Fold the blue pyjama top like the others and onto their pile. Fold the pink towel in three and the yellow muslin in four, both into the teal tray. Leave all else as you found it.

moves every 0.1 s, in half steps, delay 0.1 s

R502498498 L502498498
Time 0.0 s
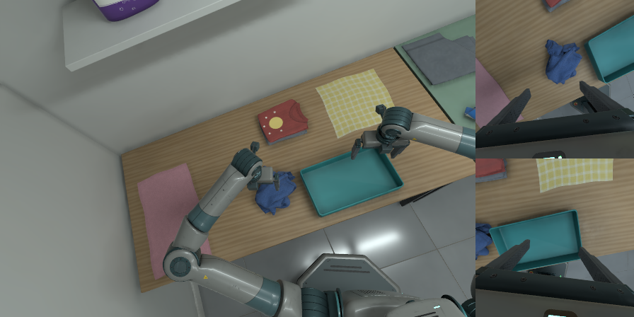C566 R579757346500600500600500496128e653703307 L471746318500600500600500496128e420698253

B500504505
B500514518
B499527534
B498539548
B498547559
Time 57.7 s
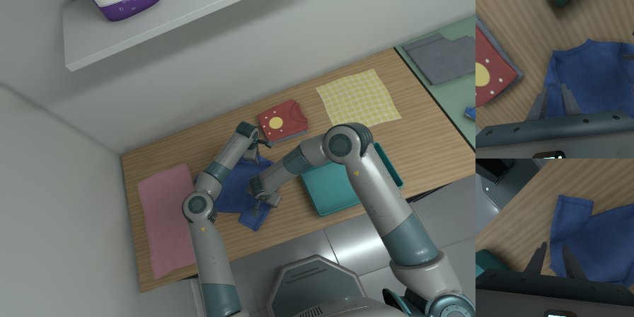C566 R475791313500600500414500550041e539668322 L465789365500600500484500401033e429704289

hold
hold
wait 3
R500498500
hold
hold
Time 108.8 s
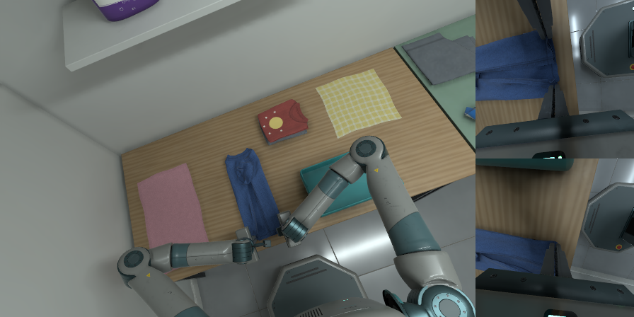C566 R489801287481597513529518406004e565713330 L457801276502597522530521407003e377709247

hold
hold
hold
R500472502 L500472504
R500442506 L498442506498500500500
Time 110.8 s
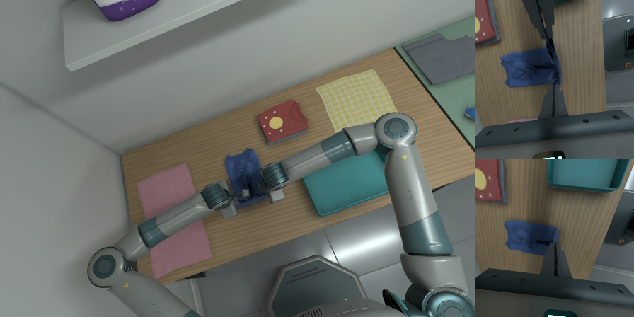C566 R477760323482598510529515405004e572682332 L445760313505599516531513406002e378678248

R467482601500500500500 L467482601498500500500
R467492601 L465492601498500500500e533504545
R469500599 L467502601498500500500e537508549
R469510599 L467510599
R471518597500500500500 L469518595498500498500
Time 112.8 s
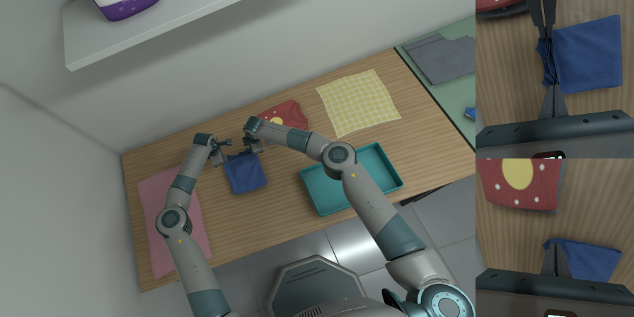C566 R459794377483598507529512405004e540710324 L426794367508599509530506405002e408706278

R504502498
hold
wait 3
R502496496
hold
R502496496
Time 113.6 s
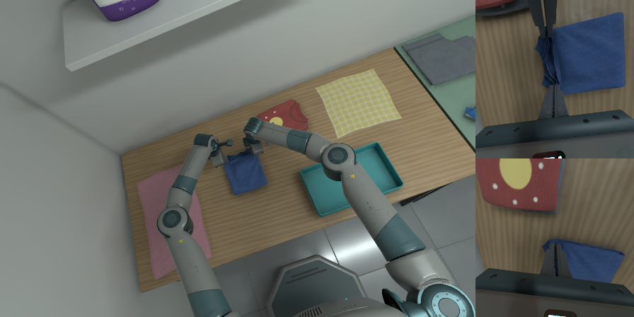C566 R459794377483598508529513405004e540710324 L427794367508599509530506405002e408706278

hold
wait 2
R502498500500500500518 L504496500498500500520
R502498502 L504498502500500500500
R498498508502500502500 L502498508502500500500
R498498514504500502500 L500498514504500502500
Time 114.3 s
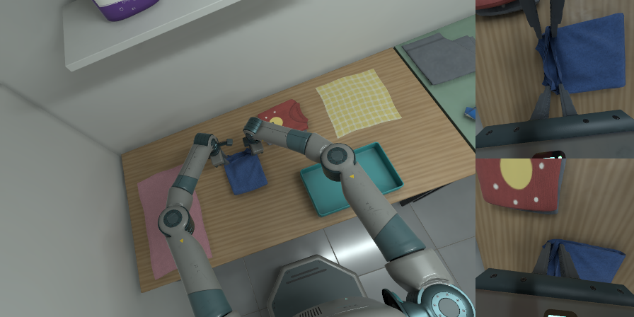C566 R459794378483598508529513405022e539710324 L427794368508599509530506405022e409706279

R495498518506500502500 L497496518506500502500
R496494516508502502500 L495494518508498502500e516496510
R504478508 L498476510508498504500e502486504
R512456498504500502504 L504454500508498504504e488468498
R524436487 L510434488506500506500
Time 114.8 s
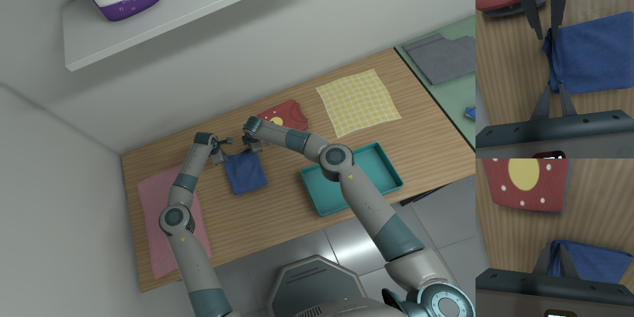C566 R458792381482598512528517406026e540709325 L426792371506599513531511405026e409704279

R535424477 L517426480506500504500
R547430469500494498500 L525436467506500506500
R559440464502488496500 L533454451506500506505
R573452456502482494500 L548470431508500506500
R587458448500480494503 L558478414508500506500e455464465
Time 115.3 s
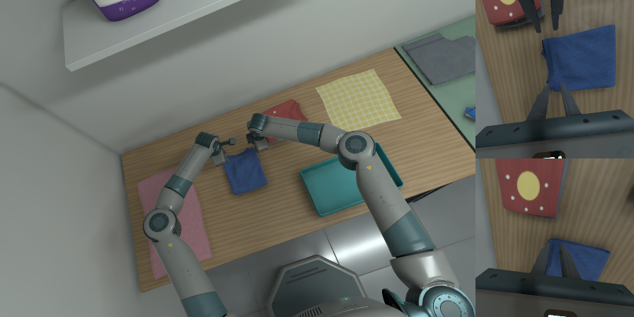C566 R467779375482598513533518407026e556699330 L431781364502598518530516406031e400694274

R602460439500480494500 L569482400508500506500e459460465
R614464431500480494500 L573486392508500508505
R626468426500480494500 L573490398508498506500
R632472422500480494500 L567494408508498506500
R634476420500478492500 L556498424506500506500
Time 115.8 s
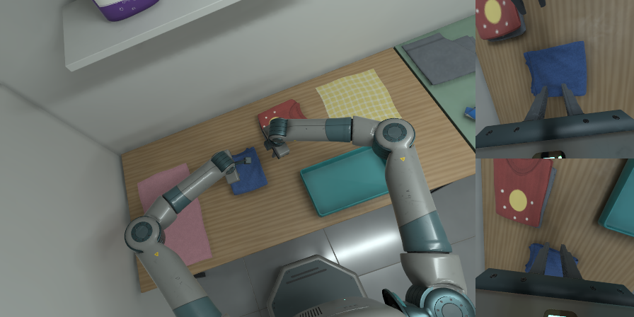C566 R489772362484598512546518413029e581692333 L444778345496597524530524408036e393687267

R634480420500478492503e628472488 L550502435506500506500
R632486420500478492500 L544508445506500504500
R628490422500480492500 L539514451506500504503e512504510
R624494423498476492500 L537520457506500504500
R620496427498474490500 L533526463506500506500
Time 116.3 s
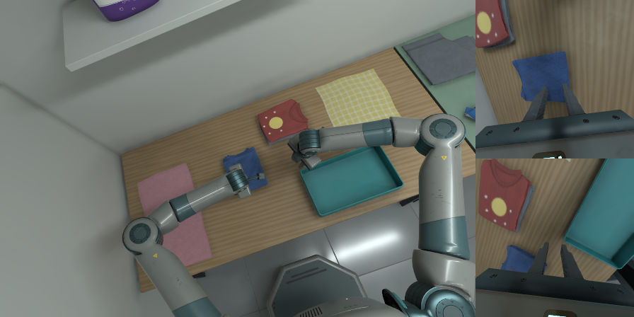C566 R514769347487598512559517421032e607687329 L453780334493595529529530409039e393686267

R618500427498470488500 L529532469506500506500
R616500429498470488500 L525534477506500504500
R614500429498468488500 L517526482
R614498429498468488500e591492459 L508514490502500502500
R614500427500468488500 L504504494
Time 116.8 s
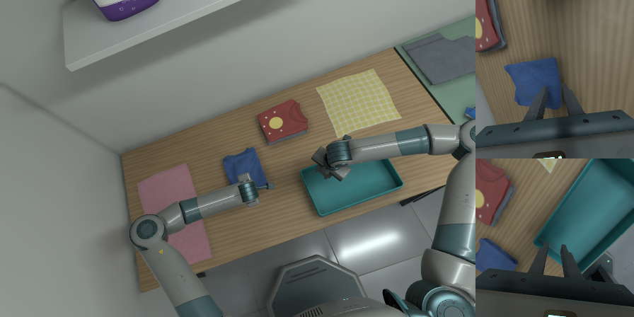C566 R537770334491599509575513435032e626686322 L457786330490594532528534410039e395690269

R616500427500468488500
R616500427500470488500
R610498431498472490500
R579498448498478492500
R545498469
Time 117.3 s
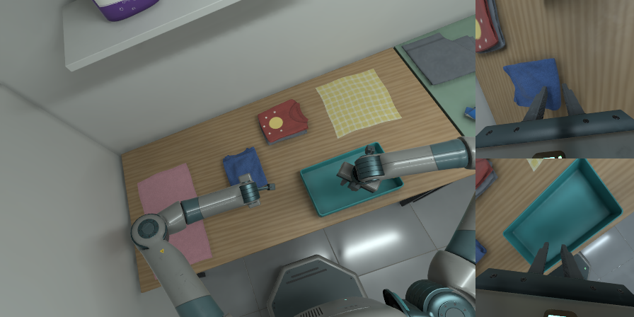C566 R559770320496600509587508452032e645687311 L457786329489594532528534410039e396690270

hold
hold
hold
hold
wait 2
R498498498 L496498498
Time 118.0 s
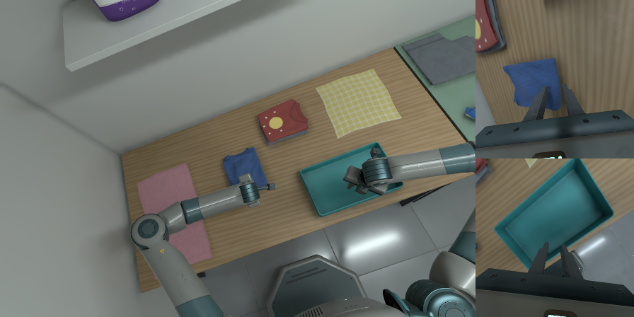C566 R561770319497600508589506454032e647687309 L457786329489594532528534410039e396690270

R496500498
hold
hold
hold
hold
L496516502494500498500
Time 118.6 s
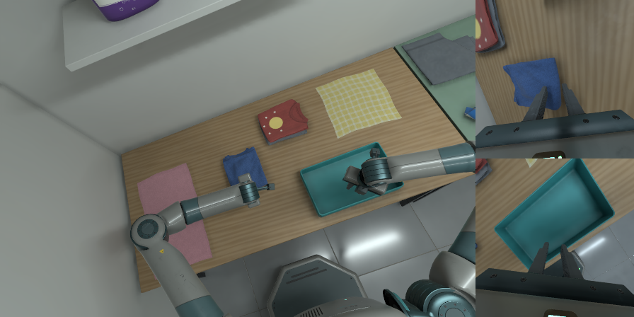C566 R561770319497600508589506454032e646687310 L457786329489594532528534410039e395690270

L494534508488500496500
L494546512484500494500
L494548510482500493500
L496546506
L498544500
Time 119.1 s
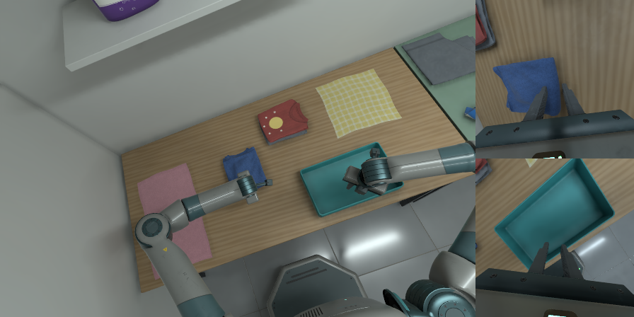C566 R561770319497600508589506454032e646687310 L456794332493597523529524407039e397695271

L498540498498500498500
L498536498500500498495
L498524500
L498512504500500500489
L498502506
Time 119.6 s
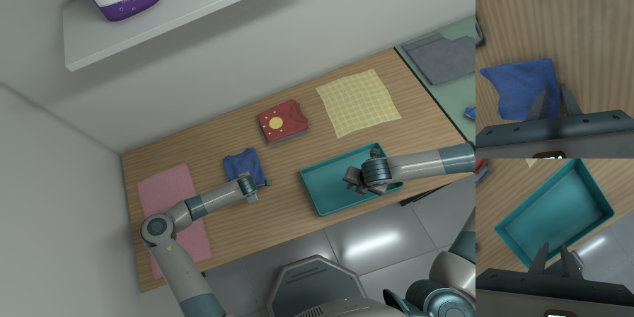C566 R561770319497600508589506454032e646687310 L456801332493597522529523407028e398699271

L498500504500500500494
L498498506
L496500506500500500495
L496498506
L496498506500500500494
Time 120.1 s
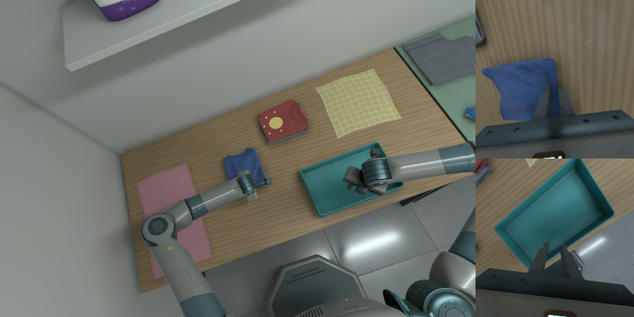C566 R561770319497600508589506454032e646687310 L455801333493597522529523407017e398700272

L496498506e508496506
L496498506500500500494
L496498508500500500494
L496500508
hold
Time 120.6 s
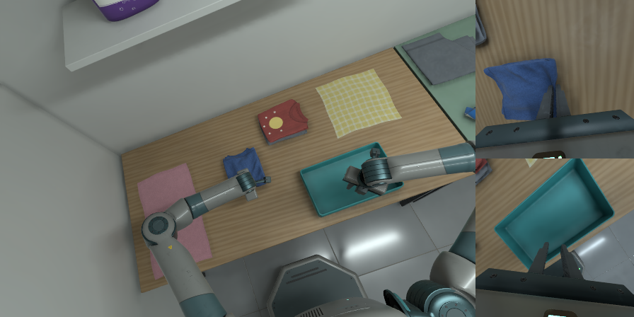C566 R561770319497600508589506454032e646687310 L455800335493597521529522407007e399698272

hold
hold
hold
L498476502
L496454506
L494434512
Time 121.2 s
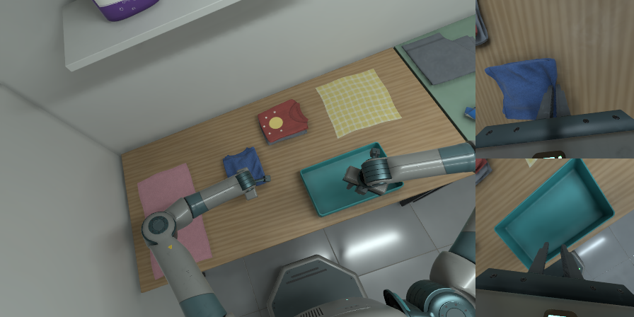C566 R561770319497600508589506454032e646687310 L455798336493597521529522407007e399697272

L494426514
L494422516
L493420520
L491420524e506454502
L489420530498500500500
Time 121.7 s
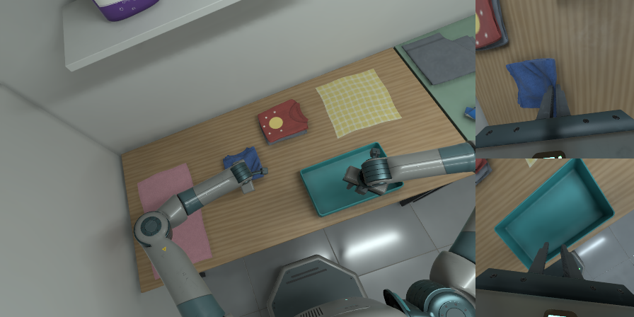C566 R561770319497600508589506454032e646687310 L453783340493597521529522407007e398689272

L487420538496500498500
L487418544
L485420548496500498500
L485420548496500498500
L487420546496500498500
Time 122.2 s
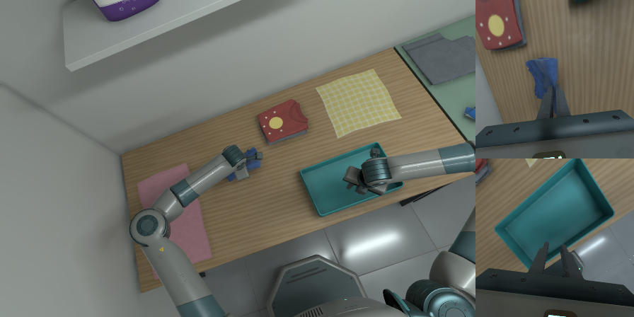C566 R561770319497600508589506454032e646687310 L451767349494598519530520407007e401681273

L489418540496498498500e528466515
L493420534496486494500e528468515
L497420530496472490500e528466513
L503422528496460486500
L507422526496456486500
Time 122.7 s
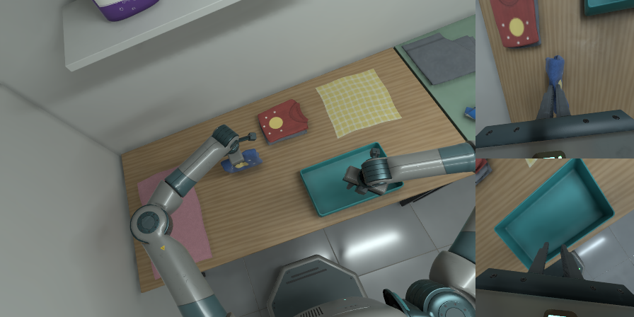C566 R561770319497600508589506454032e646687310 L450752356497599515541515410007e405674275

L511422524494454484500
L513424522494454484500
L519424521494454484500
L520428517496456486500
L516446510498468490500
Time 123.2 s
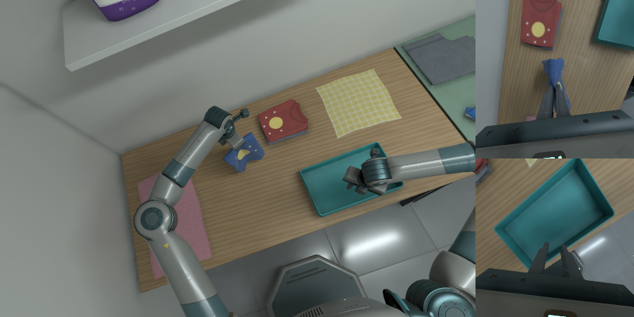C566 R561770319497600508589506454032e646687310 L453737362504599511568506427007e411669278

hold
hold
L500494498500498498500
hold
hold
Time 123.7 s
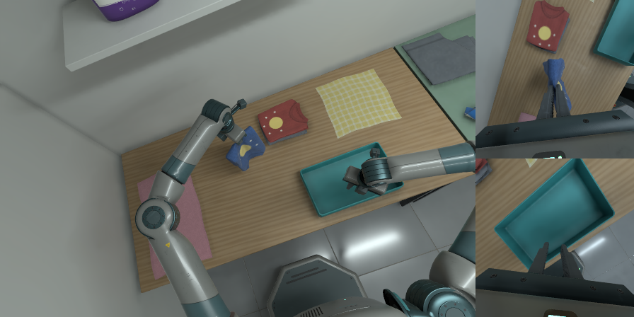C566 R561770319497600508589506454032e646687310 L454734362505599511574504433007e412668278

hold
hold
L498498496
hold
hold
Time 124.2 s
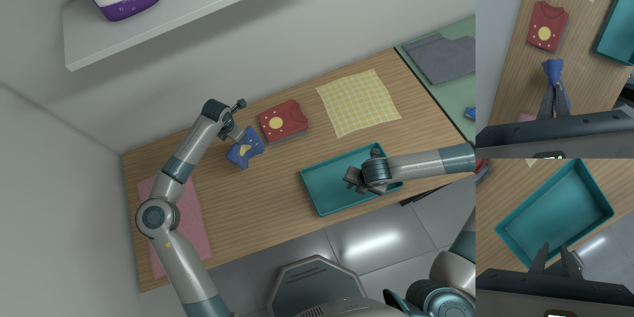C566 R561770319497600508589506454032e646687310 L454734362506599511574504433007e412668278

hold
hold
hold
hold
hold
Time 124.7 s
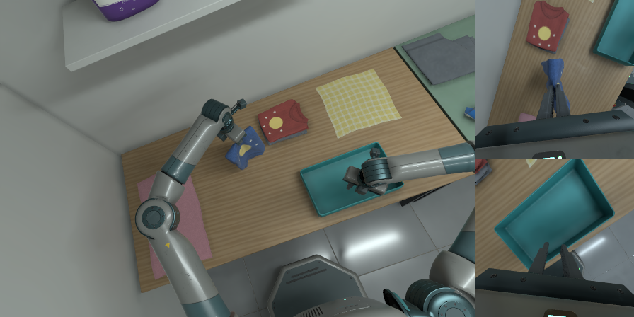C566 R561770319497600508589506454032e646687310 L454734362506599511574504433007e412668278

hold
hold
hold
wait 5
L514498502496492490500
L530496507493482480500e520514515
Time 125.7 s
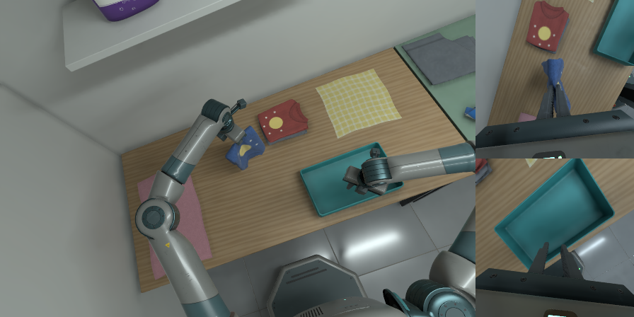C566 R561770319497600508589506454032e646687310 L454734362506599511574503433007e412668278

L544496511491476472500
L550496511491474470500
L550496511491474470500
L550494511491474468500
L550494513491474468500
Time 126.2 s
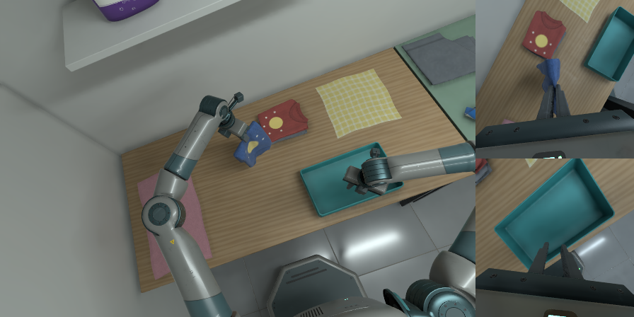C566 R561770319497600508589506454032e646687310 L463733365522597507583485446006e416672281

L550496513491474468500
L552494513491472468500
L550496511489472468500
L550494511491472468500e510526512
L550494511491474468500
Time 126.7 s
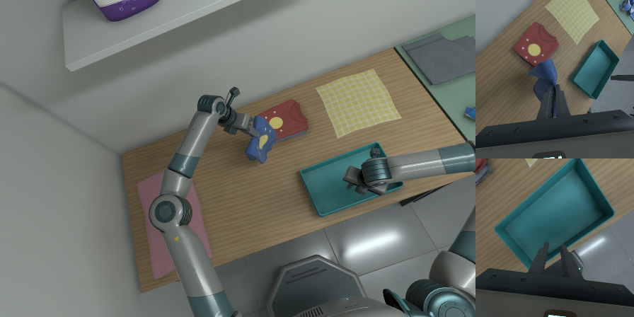C566 R561770319497600508589506454032e646687310 L473733368542591506585463463006e417678283

L550494511491474468500
L550494513491474468500
L550494513489474468500
L550496513489472468500
L552494511489472468500
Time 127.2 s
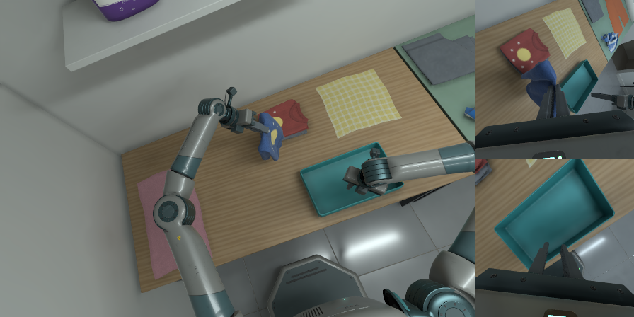C566 R561770319497600508589506454032e646687310 L483732371559580509580443482006e417684284

L550496511491472468500
L550492511491474468500
L550494511491474468500e496536502
L550494513491474468500
L552494511491474468500
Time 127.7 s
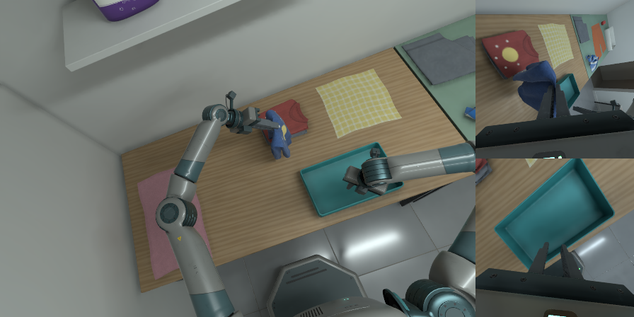C566 R561770319497600508589506454032e646687310 L494731374572567516568427501006e415691283

L550494511491472468500
L548494511491474470500
L534496507493482478500
L518494503496490486500
hold
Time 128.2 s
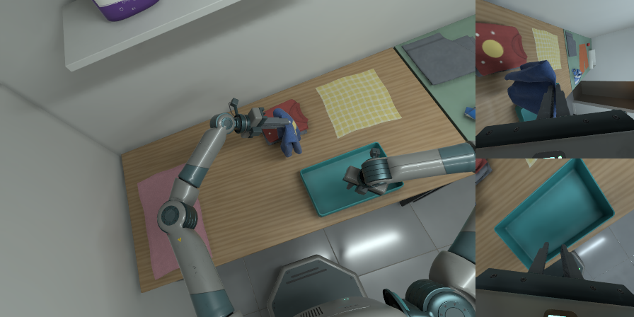C566 R561770319497600508589506454032e646687310 L503731377580554525552416515006e413698282

hold
hold
hold
B501499500
B508495500
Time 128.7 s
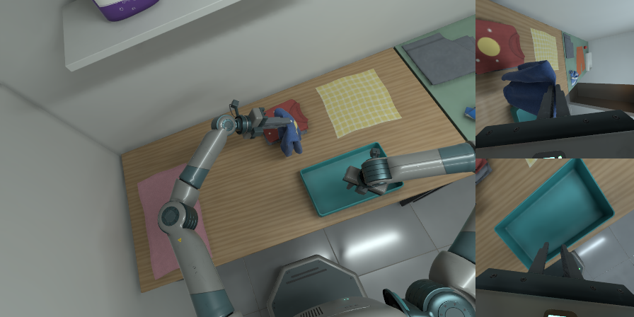C566 R561770319497600508589506454032e646687310 L503731377581553525550415516006e413698282

B519488500
B530480500
B538474499
B543470499
B545469499
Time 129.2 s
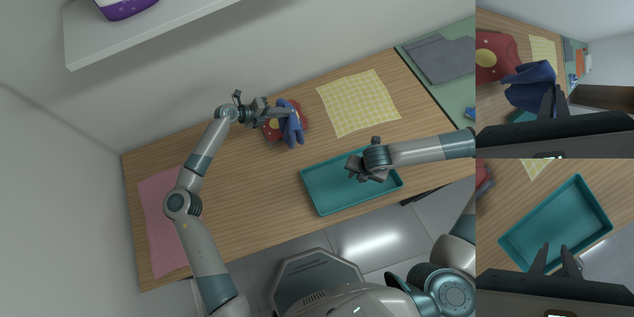C566 R566770336497600508589506454032e652687329 L508731394581552525550415516006e419698302

L500494492 B543471499
B538475499
B529480499
R496494494 B519487500
hold
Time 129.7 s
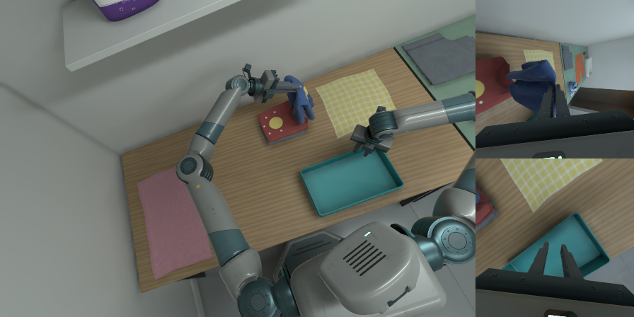C566 R573770360497600508588506454032e659687350 L516732418581553525550415516006e425698323

hold
hold
hold
hold
hold
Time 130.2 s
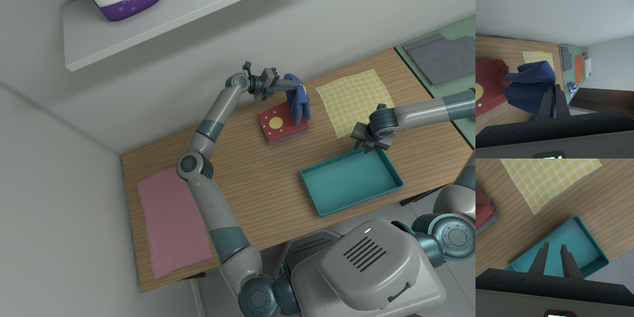C566 R573769359497600508589506454032e659687350 L516731418581553525550415516006e425698324

hold
hold
hold
hold
hold
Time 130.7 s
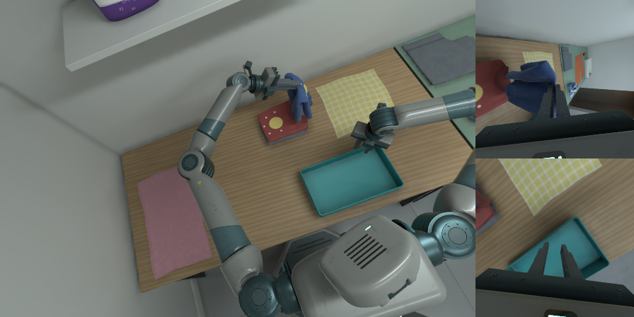C566 R573770360497600508588506454032e659687350 L516731418581553525550415516006e425698324

hold
hold
hold
hold
hold
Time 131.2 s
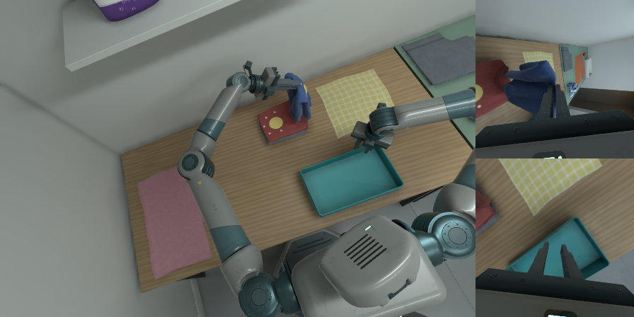C566 R573770360497600508588506454032e659687350 L516731418581553525550415516006e425698324

hold
hold
hold
hold
hold
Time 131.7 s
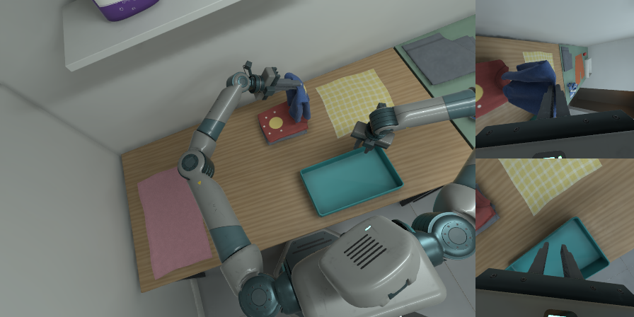C566 R573770360497600508588506454032e659687350 L516731418581553525550415516006e425698324

hold
hold
hold
hold
hold
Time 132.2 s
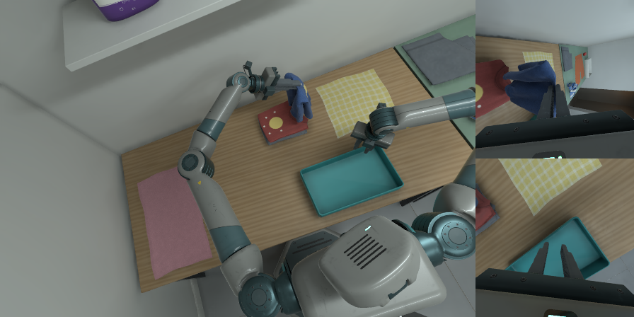C566 R573770360497600508588506454032e659687350 L516731418581553525550415516006e425698324

hold
hold
hold
hold
hold
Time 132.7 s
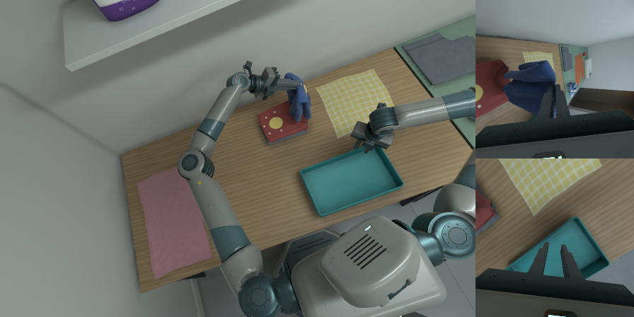C566 R573770360497600508588506454032e659687350 L516731418581553525550415516006e425698324

hold
hold
hold
hold
hold
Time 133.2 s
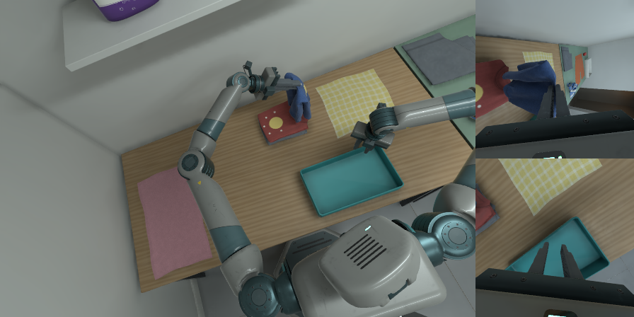C566 R573770360497600508588506454032e659687350 L516731418581553525550415516006e425698324

hold
hold
hold
hold
hold
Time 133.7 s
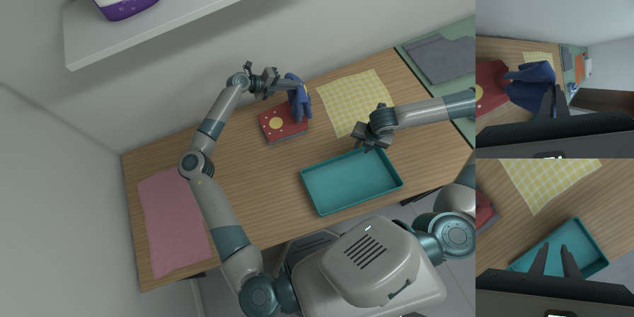C566 R573770360497600508588506454032e659687350 L516731418581553525550415516006e425698324

hold
hold
hold
hold
hold
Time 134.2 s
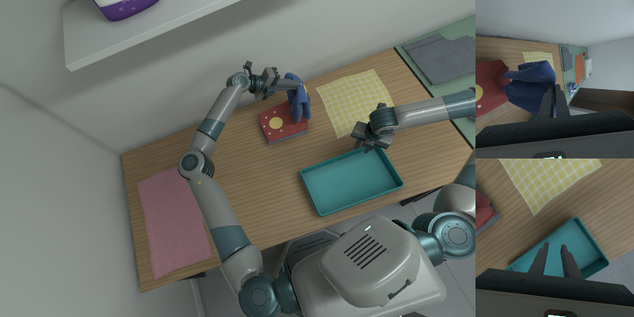C566 R573770360497600508588506454032e659687350 L516731418581553525550415516006e425698324

hold
hold
hold
L489498460500500502500
L480498423500500504500
L469496395498500506500
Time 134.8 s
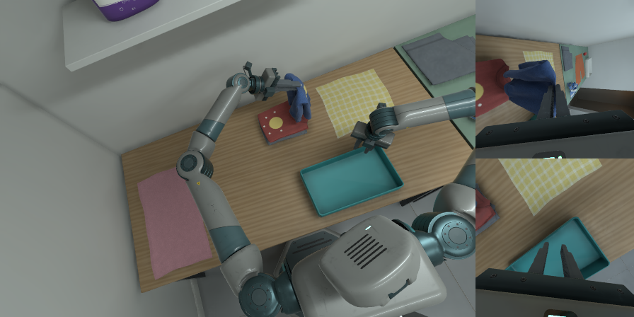C566 R573770360497600508588506454032e659687350 L515731414581554525551416516006e421697321

L465496385498500506500e412474439
L463498387498500506500
L463498391498500508500
L461500395496502508500
L459500401496502508500
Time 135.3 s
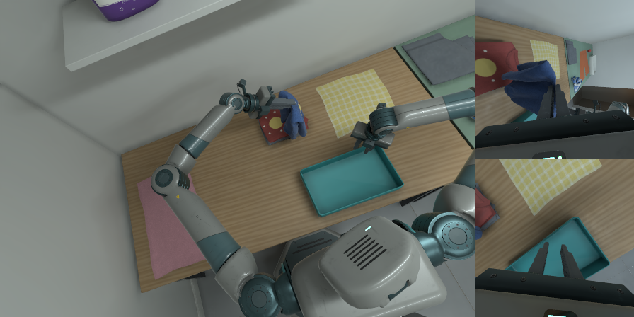C566 R573770360497600508588506454032e659687350 L508731393578558525555418517006e404691308

L455498405496502506500
L453500411498500506500e446476436
L450504413498500506500e450480437
L450512417498502506500
L450526419496502506500
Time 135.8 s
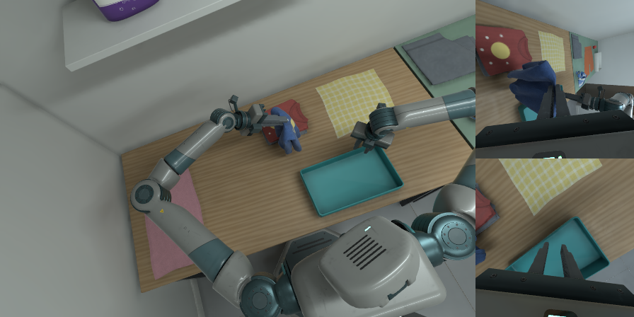C566 R573770360497600508588506454032e659688350 L498732376575561525559421518006e392687294

L448538421496502506500
L446550424498500506500
L442558430498500506500
L440562440498500506500
L435562450498502506500e471524447
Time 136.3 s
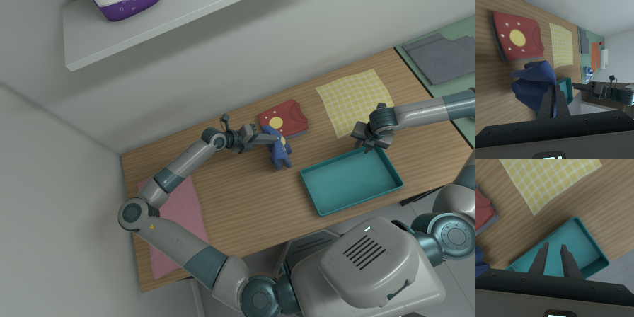C566 R573770360497600508588506454032e659688350 L487742362572565524562424519006e383691281

L431564458
L427566466498500504500
L423570470498500502500
L421572472
L419574472
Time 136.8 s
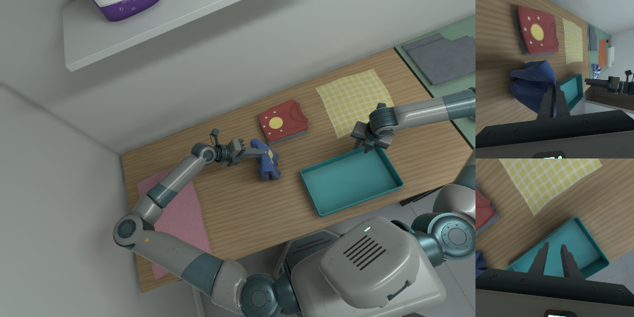C566 R573770360497600508588506454032e659687350 L472755355571566523563425520006e378698270

L421576470
L421576472
L425574472500500502500e489530458
L427572474e493528466
L429570476e493528464
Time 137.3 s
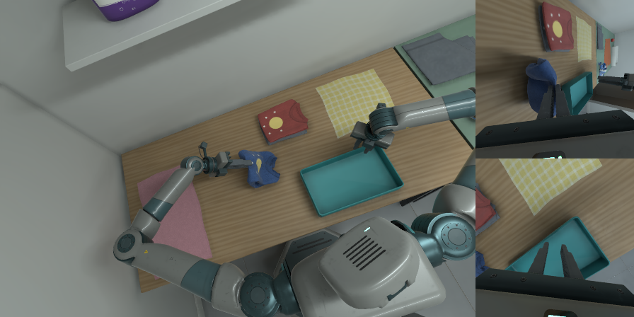C566 R573770360497600508589506454032e659687350 L457770350571567522564425520006e375705260

L431570476e495528468
L433570476e497528472
L435566476e499526478
L437564478
L441558478
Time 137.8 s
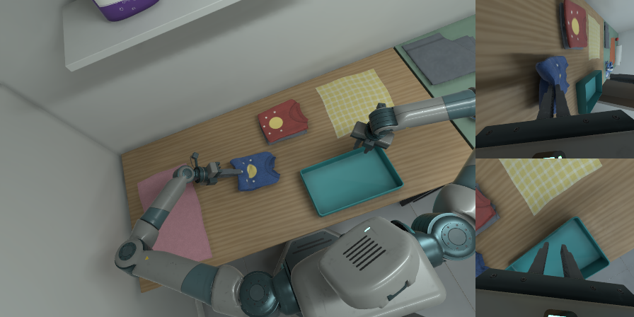C566 R573770360497600508589506454032e659687350 L443784346571567522564425520006e374711253

L445552480
L449544481
L452540483
L456534485
L458530485
